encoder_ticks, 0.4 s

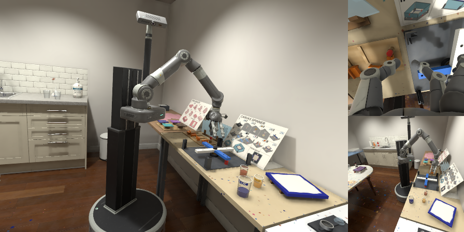R joints -64 41 -24 101 6 50 66, 459 389 106, 3 -3 -100, 66 -75 4, 28, tips 0 -27 176, 30 124 157, 0 25 178, -30 125 157. Torso joints 811. Base. Camera 961 -1026 516, -51 83 -20, 84 54 10
1320,2515,1775,3194,2119,2614,2800,28,0,-27,176,30,124,157,0,25,178,-30,125,157,811,0,0,2048

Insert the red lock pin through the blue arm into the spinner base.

1277,2549,1787,3154,2108,2618,2827,28,0,-26,175,30,124,157,0,25,178,-30,125,157,811,0,0,2048
